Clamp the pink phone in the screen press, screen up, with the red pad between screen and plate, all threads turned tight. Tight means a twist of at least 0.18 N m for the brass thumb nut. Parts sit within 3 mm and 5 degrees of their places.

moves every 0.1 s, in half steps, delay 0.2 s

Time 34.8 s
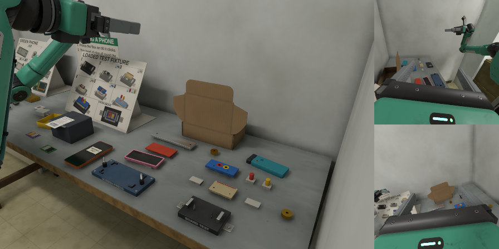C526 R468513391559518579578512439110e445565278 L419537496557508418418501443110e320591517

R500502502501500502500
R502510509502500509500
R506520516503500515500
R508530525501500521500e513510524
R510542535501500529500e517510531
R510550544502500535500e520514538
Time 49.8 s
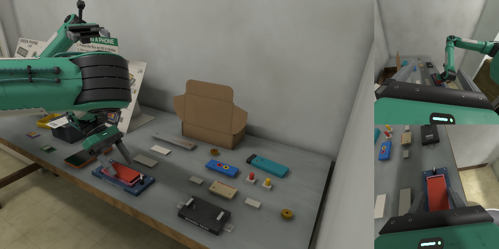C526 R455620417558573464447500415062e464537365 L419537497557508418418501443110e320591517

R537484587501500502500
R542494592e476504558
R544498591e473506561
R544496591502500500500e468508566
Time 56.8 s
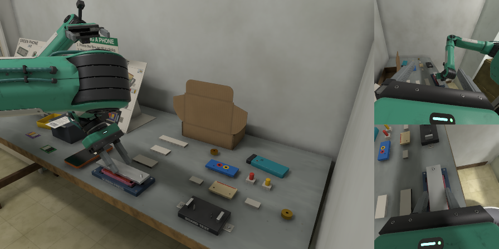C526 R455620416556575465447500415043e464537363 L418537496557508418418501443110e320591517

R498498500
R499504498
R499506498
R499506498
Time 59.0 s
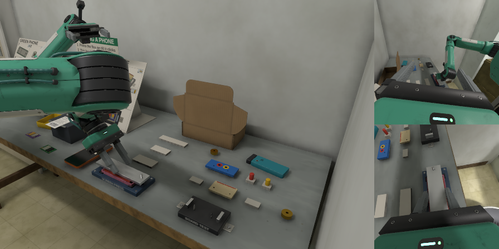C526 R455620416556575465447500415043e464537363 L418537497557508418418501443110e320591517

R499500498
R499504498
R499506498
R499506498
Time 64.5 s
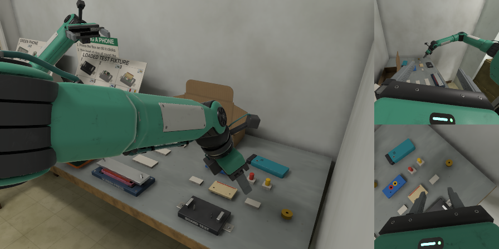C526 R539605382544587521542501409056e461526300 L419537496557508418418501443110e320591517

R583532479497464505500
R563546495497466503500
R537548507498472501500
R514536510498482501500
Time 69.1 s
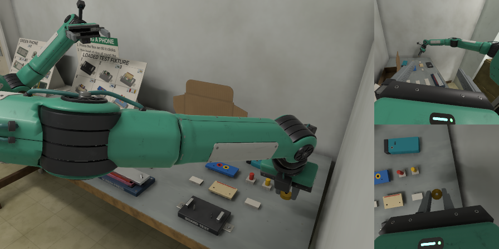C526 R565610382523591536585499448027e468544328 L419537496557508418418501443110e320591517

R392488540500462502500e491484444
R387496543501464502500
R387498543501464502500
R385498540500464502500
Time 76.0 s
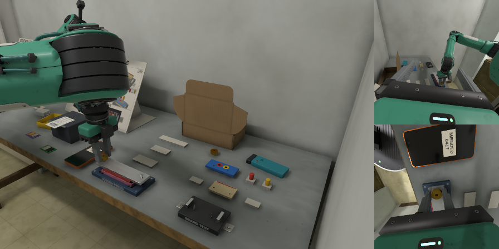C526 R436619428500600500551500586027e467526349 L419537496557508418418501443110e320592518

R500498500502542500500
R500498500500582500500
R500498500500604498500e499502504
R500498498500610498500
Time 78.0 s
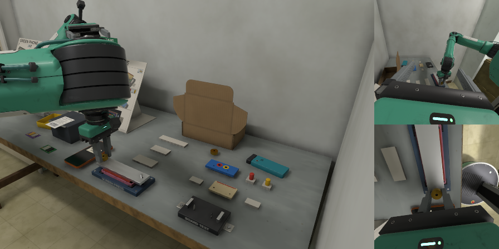C526 R437619428501600500442500418027e467529347 L419537496557508418418501443110e320592518

hold
hold
R494498499500500502511
hold
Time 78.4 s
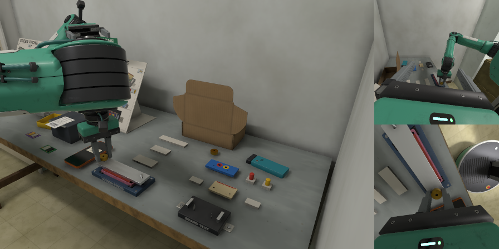C526 R437619428500600500421500438027e467529347 L419537496557508418418501443110e320592518

hold
R500500500
R500500500502492499500
R500498498500456500500
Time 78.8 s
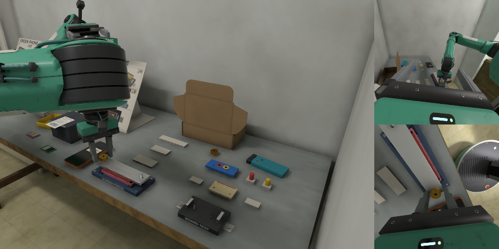C526 R436619428500600500421499438038e467529347 L418537496557508418418501443110e320592518

R499498498500416500500
R499498498500396500500e499498504
R499500498500392500500
R500498500500392500500e499494506
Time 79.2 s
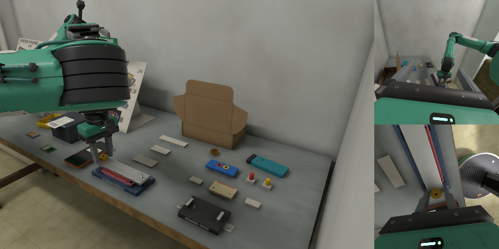C526 R436619428500600500443500418038e467530347 L419537496557508418418501443110e320592518

R500498500500392500500
R500498500500390500500
R499498498500390500500e499498504
R499498498500392500500
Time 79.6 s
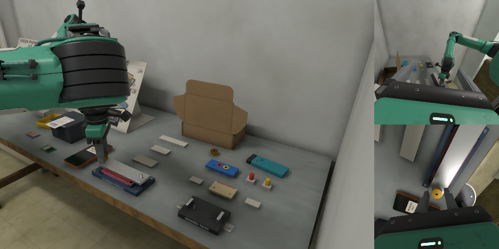C526 R436619428500600500518500402038e467528348 L419537496557508418418501443110e320592518

R499498498500392500500
R498500500500392500500e499500506
R500498498500392500500
R500498498500390502500
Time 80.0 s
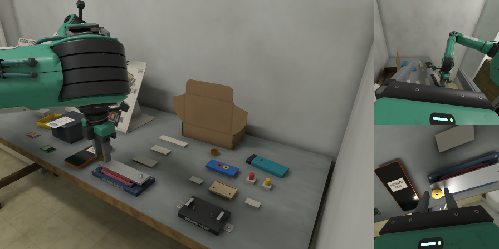C526 R436619428500600500582500443038e467528348 L419537496557508418418501443110e320592518

R499498498500390502500e499496504
R498500500500392500500
R498498500500392500500
R499498498500392500500
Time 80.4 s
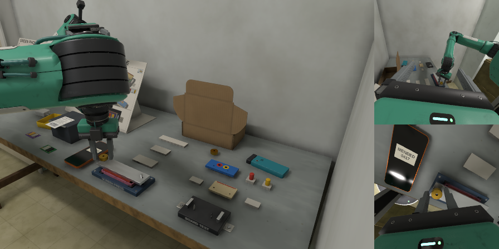C526 R436619428500600500598500518038e467527348 L419537496557508418418501443110e320592518

R500498498500392500500e499496504
R499498498500392500500
R499498498500392502500
R499498498500392502500
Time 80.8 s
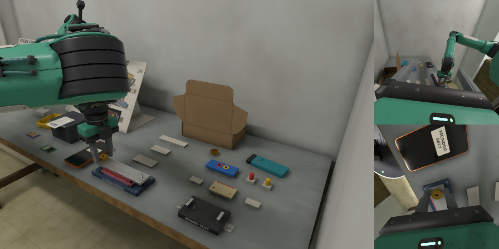C526 R436619428500600500557500582038e467527348 L419537496557508418418501443110e320592518

R500498498500392500500e499498506
R500498498500390500500
R498498500500390500500
R499500498500392500500
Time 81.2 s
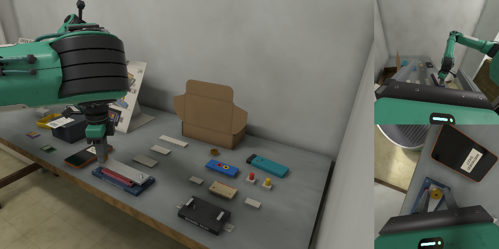C526 R436619428500600500482500598038e467526348 L419537496557508418418501443110e320592518

R499500498500400500500e499496506
R499498498500436500500
R498496500500474500500
hold
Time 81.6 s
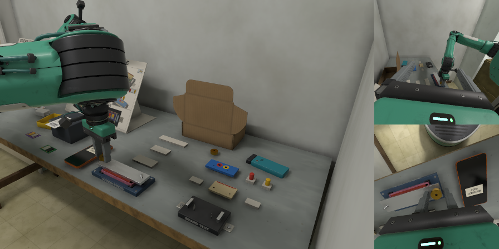C526 R436619428500600500419500558038e467526348 L419537496557508418418501443110e320592518

hold
R500500498500500500462
hold
hold
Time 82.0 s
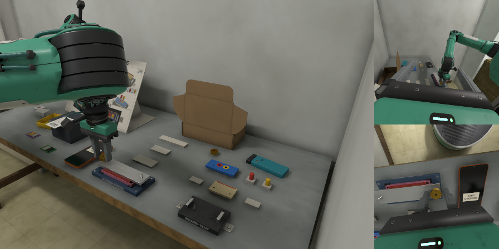C526 R436619428500600500413500549038e467525349 L419537496557508418418501443110e320592518

hold
R496500499500508500500
R496500499500544500500
R496500499500584500500
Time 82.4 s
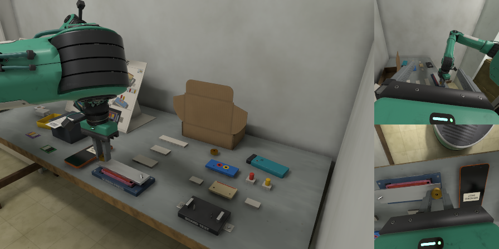C526 R437619428500600500413500549025e467525349 L419537496557508418418501443110e320592518

R496500499500606500500
R496500499500610500500e499502504
R496500499500610498500
R496500499500612498500
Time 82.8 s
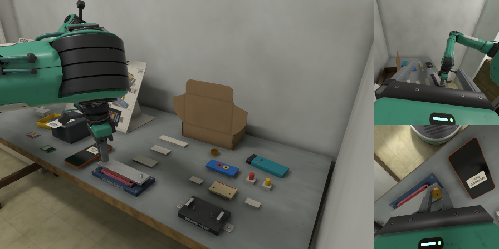C526 R437619428500600500455500589025e467526348 L419537496557508418418501443110e320592518

R496500499500612500500
R496500499502610500500
R496500499500610500500e502502500
R496500499500612500500
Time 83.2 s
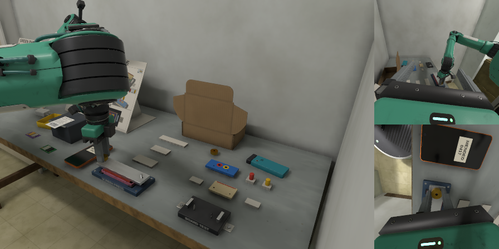C526 R437619428500600500532500595025e467527348 L419537496557508418418501443110e320592518

R496500499500612498500
R496500499500610500500e499502504
R496500499502610500500
R496500499500612498500
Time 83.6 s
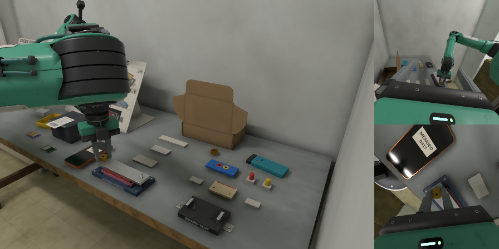C526 R437619428500600500590500544025e467527348 L419537496557508418418501443110e320592517

R496500499500612498500
R496500499500610498500e502506500
R496500499502610499500
R496500499500612498500e499504504
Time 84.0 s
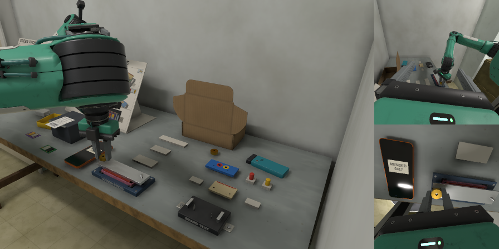C526 R437619428500600500595500467025e467528348 L419537496557508418418501443110e320592518

R496500499500612500500
R496500499500610500500e499502506
R496500499500610500500
R496500499500610500500
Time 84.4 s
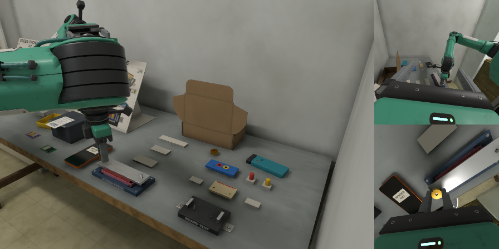C526 R436619428500600500543500410025e467529347 L419537496557508418418501443110e320592518

R496500499500612500500
R496500499500612500500e499504506
R496500499500610500500
R496500499500602500500
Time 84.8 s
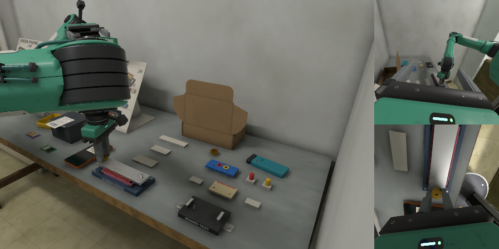C526 R436619428500600500466500406025e467529347 L419537496557508418418501443110e320592518

R496500499500568500500
hold
hold
hold
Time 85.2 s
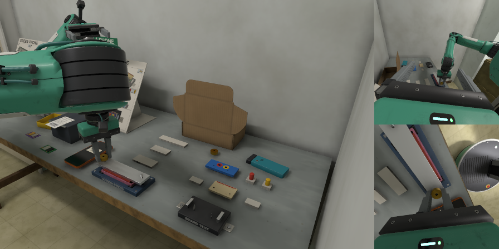C526 R436619428500600500420500440025e467530347 L419537496557508418418501443110e320592518

R496500499500500500513
hold
hold
hold
R500498498500478500500
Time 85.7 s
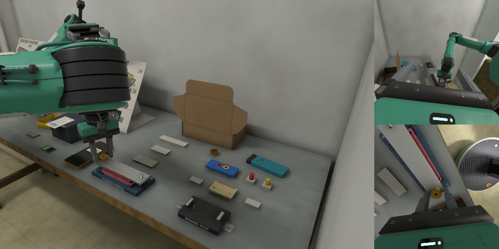C526 R436619428500600500420500440038e467530347 L419537496557508418418501443110e320592518

R500498498500436500500e499496506
R500498498500404500500
R499498498500392500500
R499498498500392500500e499498506
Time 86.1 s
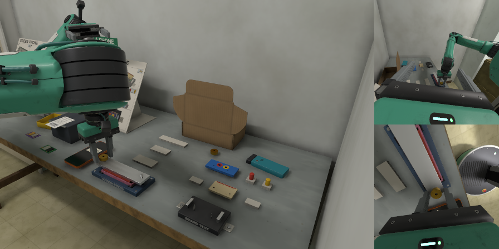C526 R436619428500600500433500425038e467530347 L419537496557508418418501443110e320592518

R499498498500392500500
R498498500500392500500
R499500498500392500500e499498504
R500498498500392500500
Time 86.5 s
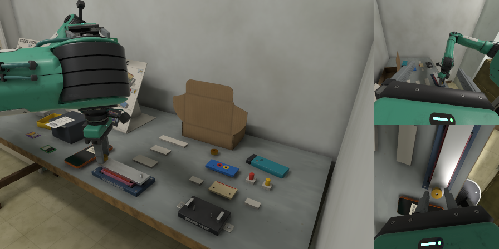C526 R436619428500600500505500400038e467529348 L419537496557508418418501443110e320592518

R499498498500390500500
R498498500500390500500e502498500
R499498498500392500500
R500498500500392500500
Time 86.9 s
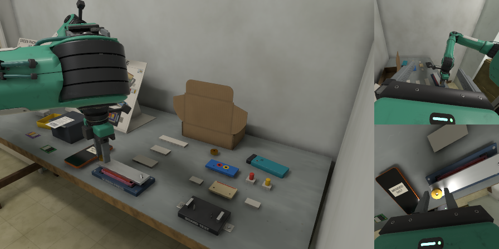C526 R436619428500600500574500433038e467528348 L419537496557508418418501443110e320592518

R499502498500392502500e500500500
R500498500500392502500
R498498500500392500500
R499496498500392500500e500498502
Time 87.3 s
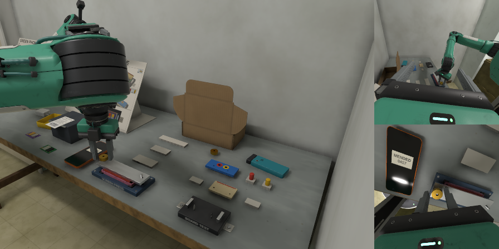C526 R436619428500600500600500505038e467528348 L418537496557508418418501443110e320592517

R499498498500390500500
R499498498500390500500
R499500498500392502500e499496506
R500498498500392502500
